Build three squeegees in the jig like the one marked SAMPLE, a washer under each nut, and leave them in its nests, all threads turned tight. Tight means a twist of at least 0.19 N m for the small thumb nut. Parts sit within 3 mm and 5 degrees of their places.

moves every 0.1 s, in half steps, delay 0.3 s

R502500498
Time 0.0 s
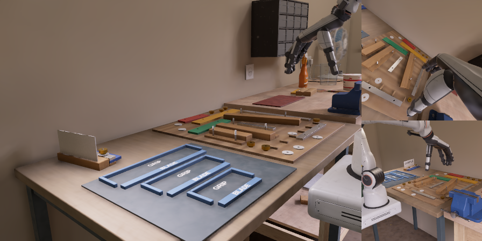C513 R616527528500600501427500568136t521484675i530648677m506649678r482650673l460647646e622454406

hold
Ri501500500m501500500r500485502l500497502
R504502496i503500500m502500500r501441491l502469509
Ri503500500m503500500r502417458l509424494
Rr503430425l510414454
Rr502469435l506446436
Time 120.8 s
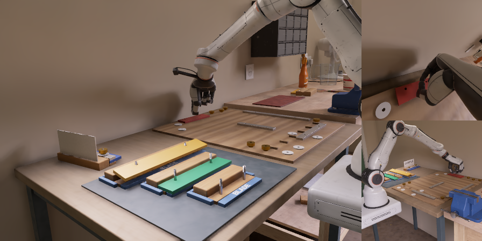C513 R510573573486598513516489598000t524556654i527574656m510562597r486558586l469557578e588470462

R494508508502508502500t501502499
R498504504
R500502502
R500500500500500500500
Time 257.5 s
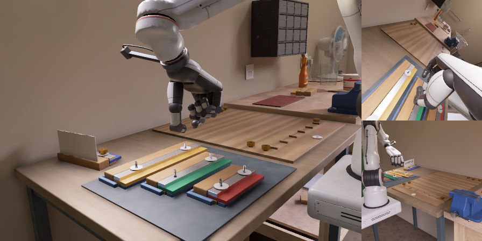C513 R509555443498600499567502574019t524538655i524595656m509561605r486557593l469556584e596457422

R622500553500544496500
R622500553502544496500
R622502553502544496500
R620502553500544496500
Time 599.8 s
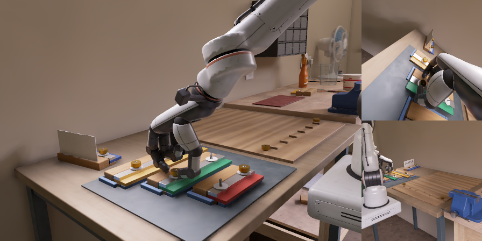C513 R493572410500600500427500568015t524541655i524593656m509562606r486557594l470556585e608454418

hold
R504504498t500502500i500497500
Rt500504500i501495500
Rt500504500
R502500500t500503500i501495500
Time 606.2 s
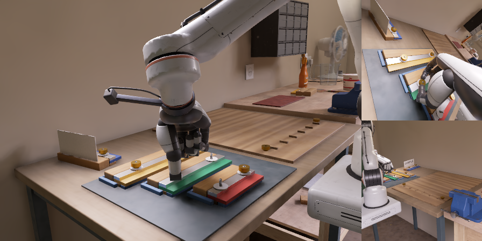C513 R493572410501600500510500599009t520545654i526586656m509564589r485560579l469559573e585464408

R504498500t502496501i498508500m500497510r500498505l500498504
R504490500t503498501i499505500m500498512r501496506l501497508
R504478500i499501500m500500509r500498508l500499505
R504462498m499501506r500500506l501500504
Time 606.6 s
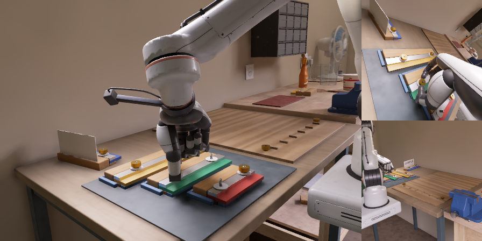C513 R493572410501600500511500599016t522540654i525592656m509562594r485559583l469558575e585464408

R504450500500502502500i500499500r500501505l501500502
R512444507500510502500m500500502r500500503l501500502
R525446517500518500500t500498500i500501500r500500503l500500502
R541462530500530500500l500500502
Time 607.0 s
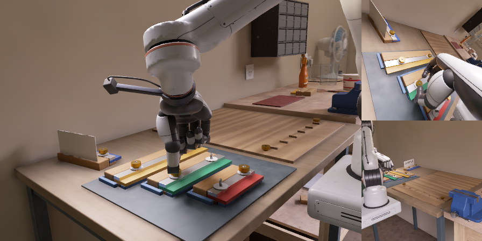C513 R494564410500600500511500599016t524540655i524594656m509562604r486558591l469556581e588462409

R556476542500544500500r500500501
R568490553500556498500l501499501
R576498557500562498500
R579502560502562498500
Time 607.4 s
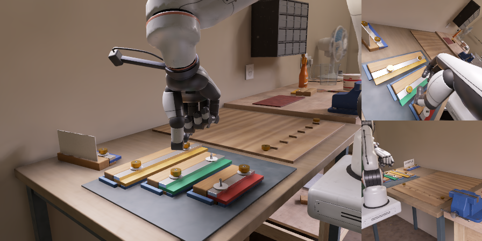C513 R500556415499600500528501596018t524539655i524595656m509562605r486558593l469556584e592460411

R581502562502564496500
R579502562500564496500
R577504561500564498500
R579502562500564498500
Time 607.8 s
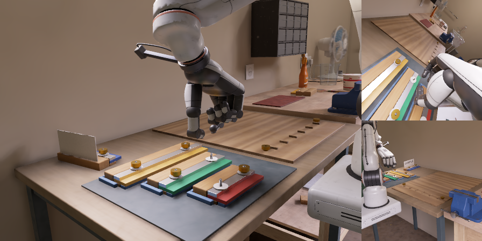C513 R517555429498600500572501570019t524538655i524595656m509562605r486557594l470555584e598457418

R579500560500564496500
R579502562500564496500
R581502562500564498500
R579502562500562498500
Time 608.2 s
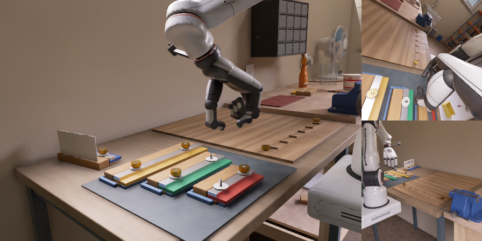C513 R533555442498600500596502529019t524538655i524595656m509562605r486557594l470555584e605454424

R575504559502560496500
R566516551502552496500
R554528540500542498500
R537542526500526498500
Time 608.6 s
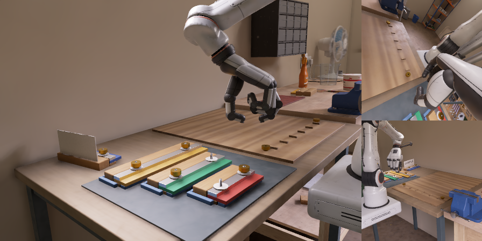C513 R549555456499600500598501483019t524538655i524595656m509562605r486557594l470555584e614453428

R521552513502514498500
R512552505
R506542500
R502526498
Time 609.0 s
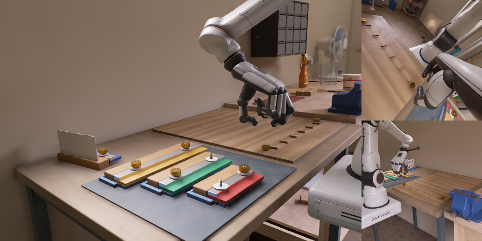C513 R557564462500600500592500461019t524538655i524595656m509562605r486557594l470555584e614453430

R502514498500500502500
hold
hold
hold
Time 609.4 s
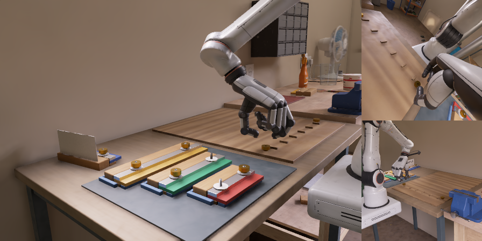C513 R558570462500600501592500460019t524538655i524595656m509562605r486557594l470555584e611454431

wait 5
R504508498
R504516496
R504524494
R506528494500498502500
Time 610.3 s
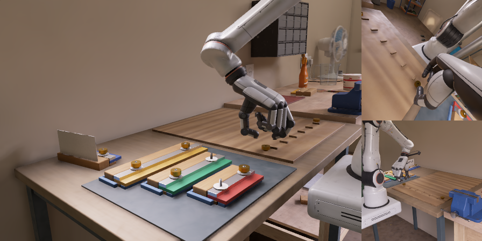C513 R558570462499600500592501460019t524538655i524595656m509562605r486557594l470555584e611454431

R506528496
R504522498
R502516498
R502510498
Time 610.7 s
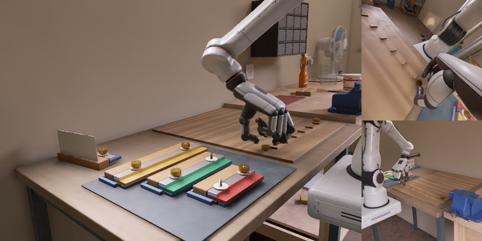C513 R558576462499600500592501461019t524538655i524595656m509562605r486557594l470555584e609454432

hold
hold
hold
hold
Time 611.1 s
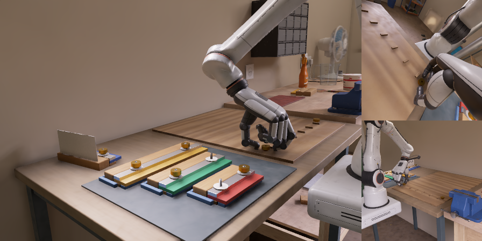C513 R558579461499600500592501461019t524538655i524595656m509562605r486557594l470555584e607454433

hold
R504502500t500506500i500495501
hold
R502502498i500495500
Ri501494500
Ri501494500
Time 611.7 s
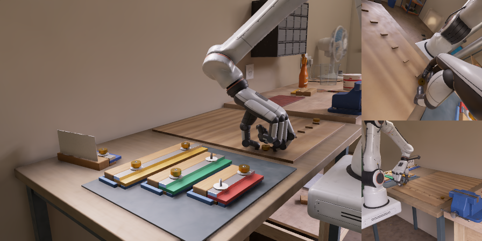C513 R559579462499600500592501461013t524542655i524592657m509562605r486557594l470555584e608454433

Rt501502500i501495500
Rt500503500i500495500
Rt500500499i500498499
Rt500502498i500496498m500500498r500500498l500500498
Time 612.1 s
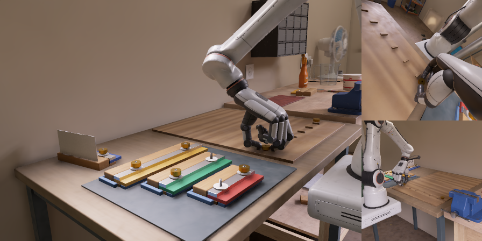C513 R558579461499600500592501461008t524545655i525586657m509562605r486557594l470555584e607454433

Rt501505497i501494496m500499495r500500496l501500496
Rt501507497i501493497r500500496l501501496
Rt501507498i501493498m500500495r500500496l501501496
Ri501493498m500500495r500500496l501501496
Rt501507498r500501496
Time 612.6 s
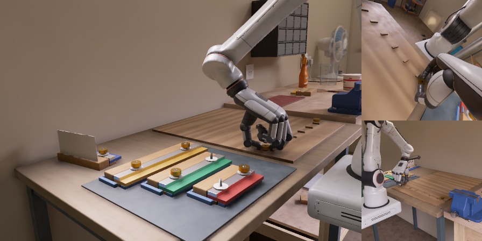C513 R558579462499600500592501461007t524545654i525585656m509561601r486557590l470556581e607454433

Rm500500496r500501496l500501497
R504498498m500500496r500501496l500501497
R504496498
R502488500m500501497r499501496l500501497
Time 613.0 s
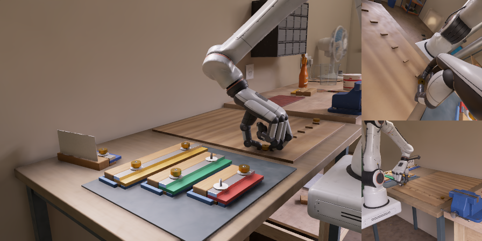C513 R558579462499600500592501461006t524545654i525584656m509561595r486558585l470557577e607454433

R502474500
R502458498m500502498r499502498l500501498
R502442498500500498500
R500432498500498498500m500502498r500502499
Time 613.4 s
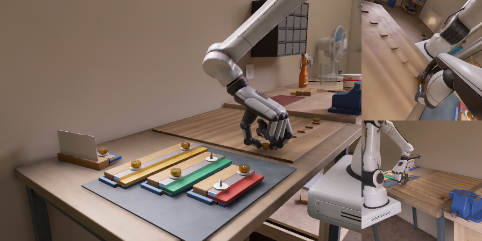C513 R558576462499600500592501461007t524545654i525584657m509562591r486559581l469559573e609454432

R498430498500492498500
R492442492500482498500
R485458487500468498500
R477476483500454498500
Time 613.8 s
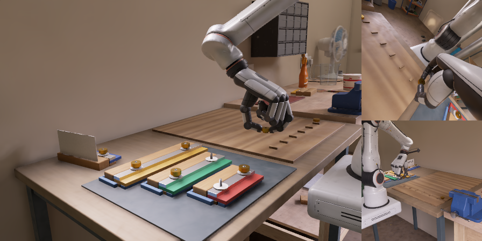C513 R558562461499600500593501464008t524545654i525584657m509564589r486560580l469559572e616453429

R471490479500442498500
R469500477502436498500
R469502477502434500500
R469502477500434500500
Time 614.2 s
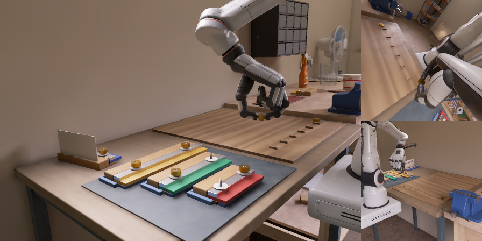C513 R554555459499600499599500490008t524545654i525584657m509564589r486561580l469559572e617452427

R467500477500434500500
R469500477500436502500
R469500477500436502500
R469500477500434502500
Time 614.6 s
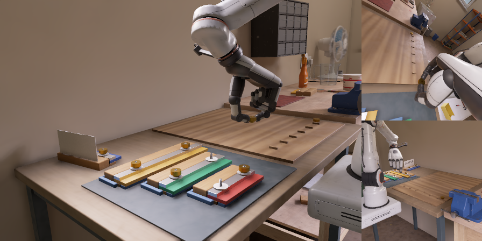C513 R545555453501600500589499545008t524545654i525584657m509564589r486561580l469559572e617452425

R469500477500434502500
R471500477498434502500
R469500477498436502500
R469500477498436504500
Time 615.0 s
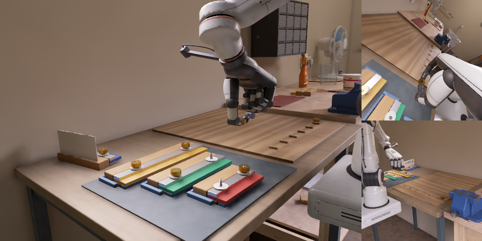C513 R538555449501600500557499583008t524545654i525584657m509564589r486561580l469559572e621452424

R469500477500434504500
R471500479500434504500
R469500477498434502500
R469500479498436502500
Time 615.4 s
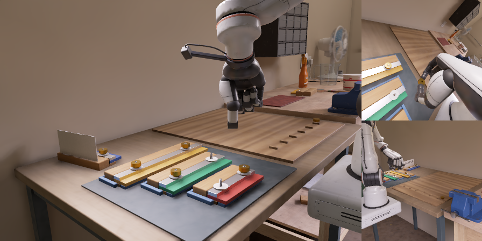C513 R531555444501600500517500599008t524545654i525584657m509564589r486561580l469559572e626452424

R469498479498436504500
R473500479498438504500
R475506479498440504500
R479518483498450504500
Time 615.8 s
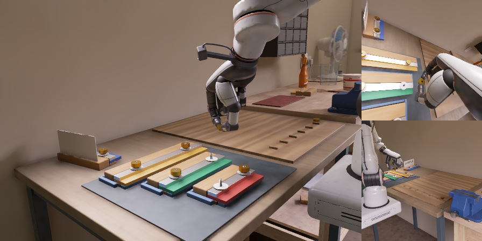C513 R522555439502600500461500592008t524545654i525584657m509564589r486561580l469559572e636452427

R485532487498464504500
R492542494498480504500
R500546498498492504500
R504538498
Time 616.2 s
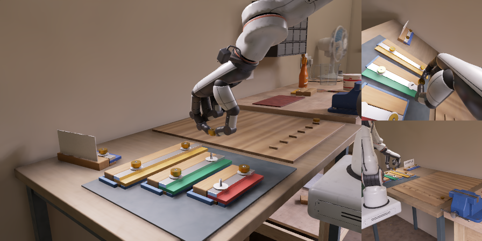C513 R517559435502600501429501570008t524545654i525584657m509564589r486561580l469559572e640453427

R504524500
R504512500
hold
hold
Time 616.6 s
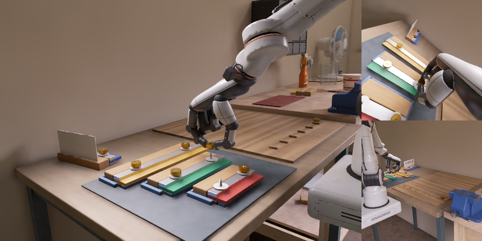C513 R516567435501600500426501567008t524545654i525584657m509564589r486561580l469559572e637452426

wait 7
R504502498
R506504498
R506506500
R504506500
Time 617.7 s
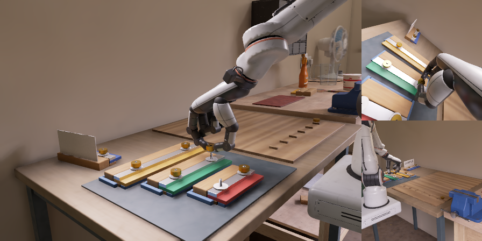C513 R516567435500600500427500568008t524545654i525584657m509564589r486561580l469559572e637452426

R504506498
R504508496
R502510496
R502510498
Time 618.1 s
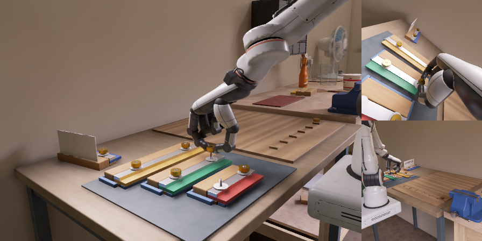C513 R516568435500600500427500568008t524545654i525584657m509564589r486561580l469559572e636452426

R504510498
R504510498t500507498i502492496
R504510498
R504508498
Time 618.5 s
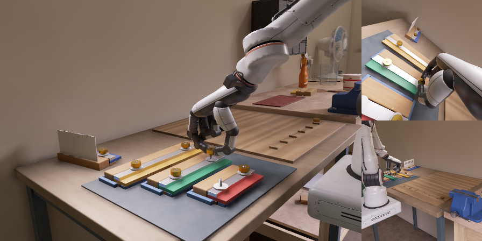C513 R516570435500600500427500568008t524545654i525585657m509564589r486561580l469559572e635452426

hold
R504502498
hold
hold
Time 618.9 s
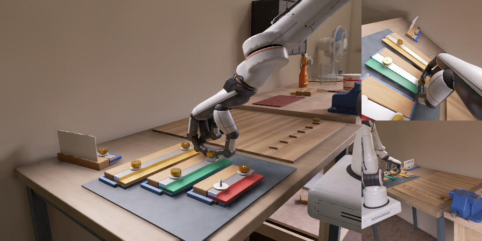C513 R516572435500600500427500568008t524545654i526584656m509564589r486561580l469559572e634452426

R502500496t500504499i500496498
R502500494t500501500i500499500
R502500494502500500500t500499500i500501500
Rt500498500i500501500
R502502496t500497499i500502499
Rt501497500
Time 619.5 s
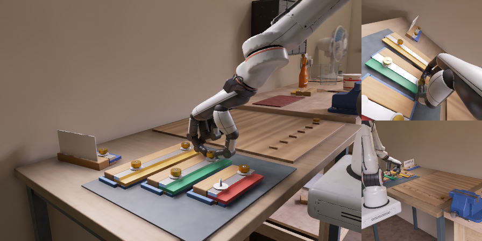C513 R516572435500600500427500568009t523545655i525586657m509564589r486561580l469559572e634452426

Ri500502500
Rt501500500i500503500m500499503r500499502l500499502
Rt501508500i500496500m499497517r500496514l501496513
Rt501507500r500497514
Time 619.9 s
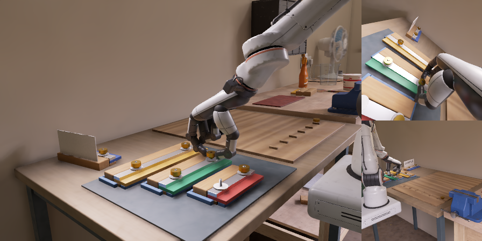C513 R516572435500600501427500568013t524542654i526588656m509564589r486561580l469559572e633452426

hold
Rt500500499i500499499
Rt500502498i500497498m500501498r500500498l500501498
Rt501505497i501495497m501500495r500500496l501500496
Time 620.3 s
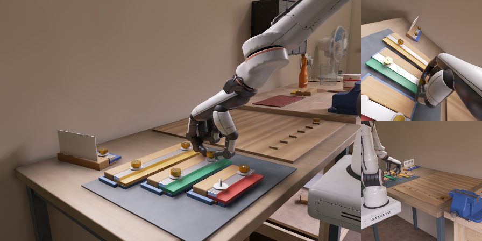C513 R516572435500600501427500568007t524546655i525587657m508561604r486557593l470555584e634452426

Rr500500496l501501496
Rt501506498i501494498m500500495r500500496l501501496
Rm500500495r500500496l501501496
Rr500501496
Rm500500496r500501496l500501497
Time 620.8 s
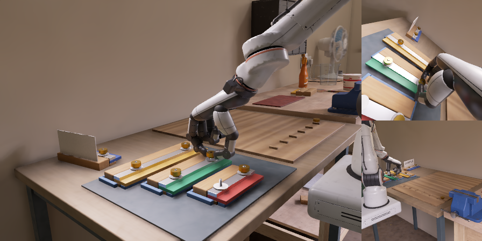C513 R516572435500600501427500568007t525546654i526586656m509561601r486557590l470556581e633452426

Rt500506498m500500496r500501496l500501497
hold
Rm500501496r499501496l500501497
hold
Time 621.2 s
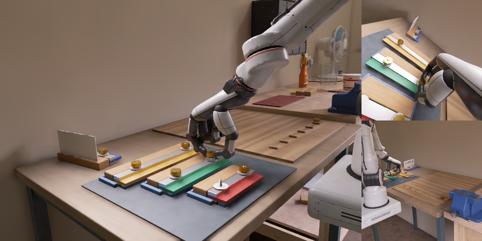C513 R516572435500600501427500568006t525546654i525586656m509561595r486558585l470557577e633452426

hold
Rm500502498r500502498l500501499
hold
hold
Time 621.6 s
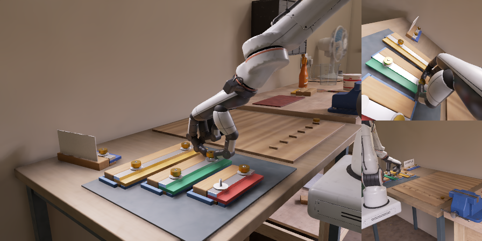C513 R516572435500600501427500568007t524546654i525586656m509563590r486559580l469559573e633452426

hold
Rt500503499i500498499m500500502r500499502l500500501
Rt500496500i500504500m500499503r500499503l500499502
Rt498495500i502505500m500499504r500499504l501499503
Rt493497500i507503500m500499504l501499503
Rt487502500i512498500m500500503r500500503
Rt485507500i513493500m500500503l500500502
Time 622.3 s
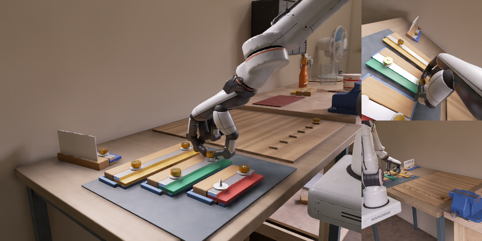C513 R516572435500600501427500568012t524543654i526589656m509563592r486559582l469558574e633452426

Rt490508500i508493500r500499502
Rt498508499i502493499m500500502l501500502
Rt505508499i497492498r500500502
Rt507508498i495492497m500500501
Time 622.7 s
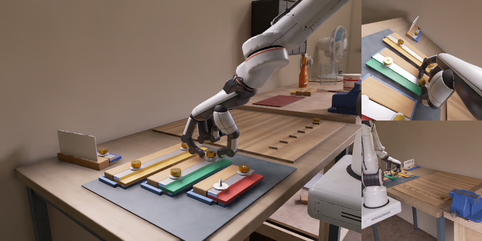C513 R516572435500600501427500568005t508548654i541584656m509563596r486559585l469558577e633452426

Rt507505499m500500501r500500501
Ri496496498
Rt508503498i495496497m500500501l500499501
Rt509503498i494497498r500500501
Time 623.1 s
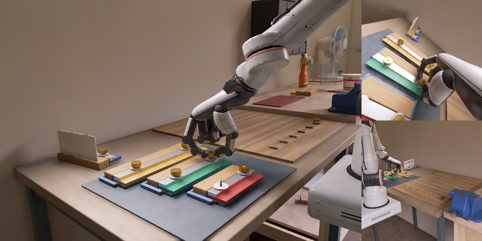C513 R516572435500600501427500568000t510552654i539579656m509563597r486559587l470558579e634452426

Rt510503497i493497497
Rt510504497i493496497
Rt511505497i494495497
Rt510507497i496495497
